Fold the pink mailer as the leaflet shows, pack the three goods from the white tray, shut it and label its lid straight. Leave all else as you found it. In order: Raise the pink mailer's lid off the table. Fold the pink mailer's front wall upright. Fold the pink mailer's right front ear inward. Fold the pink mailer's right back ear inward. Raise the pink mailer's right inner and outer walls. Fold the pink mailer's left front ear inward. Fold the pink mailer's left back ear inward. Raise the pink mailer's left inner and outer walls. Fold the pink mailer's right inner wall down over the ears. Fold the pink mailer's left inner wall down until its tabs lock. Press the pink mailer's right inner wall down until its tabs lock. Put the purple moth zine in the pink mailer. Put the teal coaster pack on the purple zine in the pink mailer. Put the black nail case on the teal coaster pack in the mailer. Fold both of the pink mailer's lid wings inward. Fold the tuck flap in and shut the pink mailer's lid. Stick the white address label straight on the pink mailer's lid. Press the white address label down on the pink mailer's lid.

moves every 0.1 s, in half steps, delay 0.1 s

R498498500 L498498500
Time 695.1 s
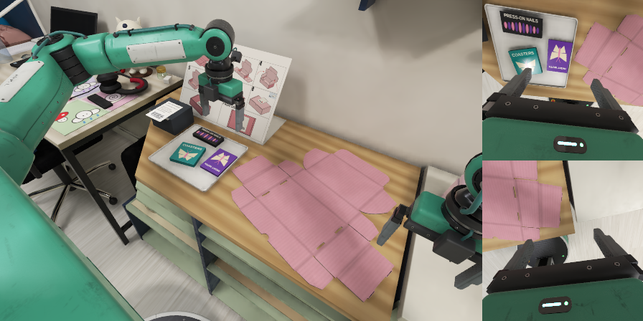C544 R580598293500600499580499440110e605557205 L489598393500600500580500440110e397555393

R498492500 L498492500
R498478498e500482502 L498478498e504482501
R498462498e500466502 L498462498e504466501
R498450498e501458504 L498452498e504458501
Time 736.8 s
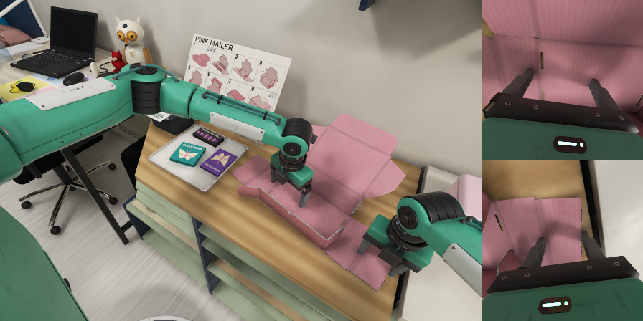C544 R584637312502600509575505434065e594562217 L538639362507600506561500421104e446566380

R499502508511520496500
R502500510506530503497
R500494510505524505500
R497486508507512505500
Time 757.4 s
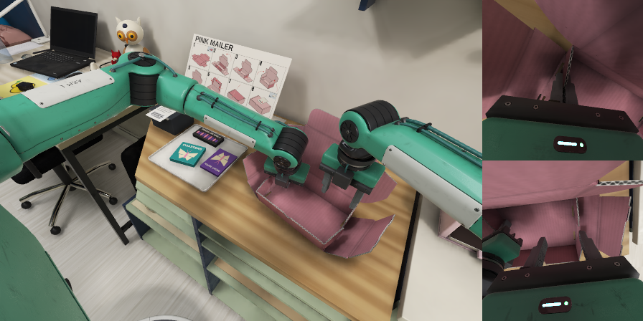C544 R562608336507600506577499437059e589550245 L537638369512594530590502457002e446560381

R524500413492434499500e521492418
R526500413492432499500
R526498411490430498500
R526502413490432498500
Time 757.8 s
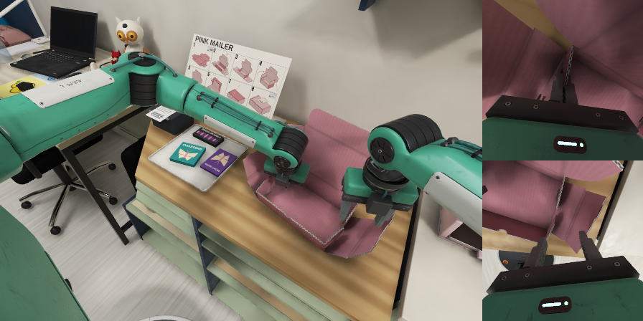C544 R567606318506600504598495481059e593548228 L537638369512594530590502457002e446560381

R524522421492434499500
R520548432494440499500
R511578455496454497500e500524460
R501594482499470496500
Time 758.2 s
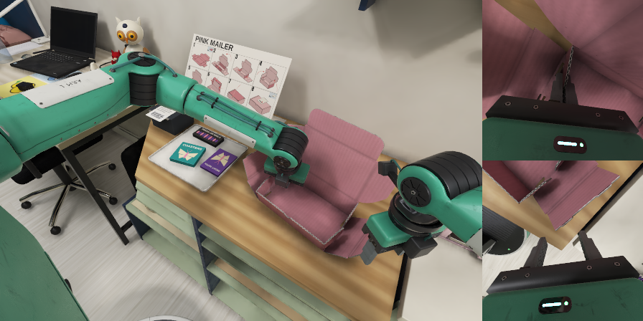C544 R572610302507600503597493524059e595550211 L537638369512594530590502457002e446560381

R479566517501484496500
R457524546
R447502559
R447498557500500500500
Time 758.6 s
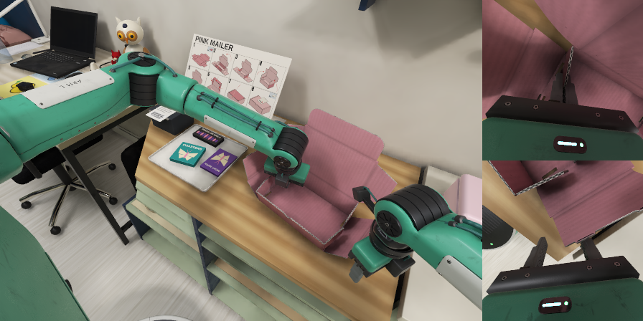C544 R569625303509600503590491543059e595555215 L537638369512594530590503457002e445560381

R447500557
R451500555e489502571
R473506544e490502553 L496524499
R503504531e494502527
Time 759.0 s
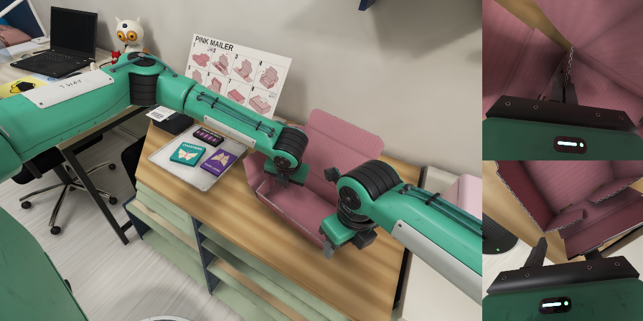C544 R558624314509600503590491542059e593556230 L537638369512594530590503457002e446560381

R519500521e499500508
R519498519
R512500512
R503500505
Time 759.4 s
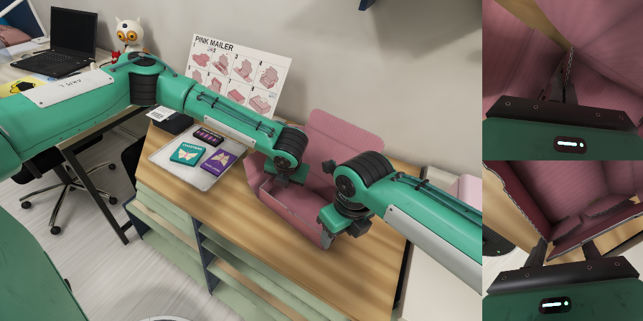C544 R560625320508600503590491543059e592556234 L537638369512594530590502457002e446560381

R497498495500496502500
R494492487495486509500
R501484482482458526500
R514476486470434538500
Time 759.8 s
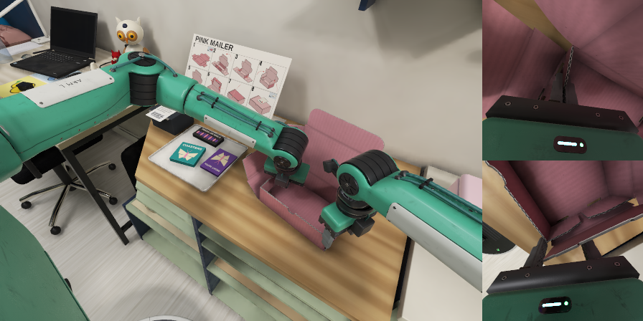C544 R560624320507600503589493545059e592556233 L537638369512594530590502457002e446560381

R534480517475452533500
R547488550487490520500
R531496551493542509500e488506541
R504498537495584505500e496504512
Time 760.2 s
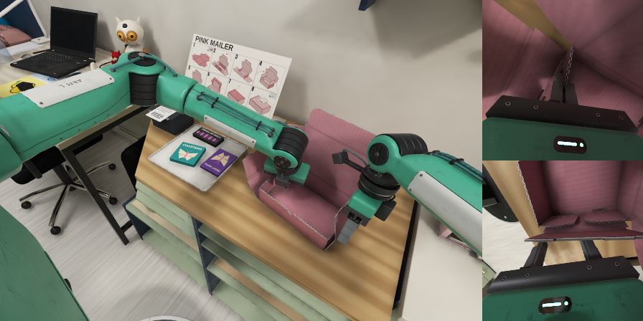C544 R565620320487598485568520570059e591556240 L537638369512594530590502457002e446560381

R490502529498604500500e502506490
R490506527501608494500e507504483
R491508531502610486500e504494488
R493512529499608480500e499492504
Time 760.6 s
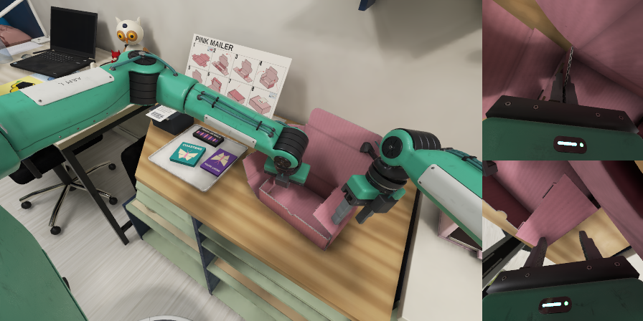C544 R566620329477597497597523509059e591557239 L537638369512594531590503457002e446560381

R496514526492604472500e494482525
R499522522488598470500e485484546
R502522516496562471500
R503522507508524473493
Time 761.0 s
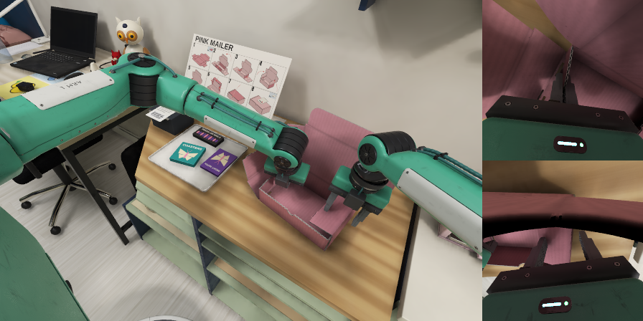C544 R565623334495600503578506438059e590554243 L537638369512594531590502457002e446560381

R505528497516504474500
R508524499522500475492
R512528502524500475500
R514530504524500477496
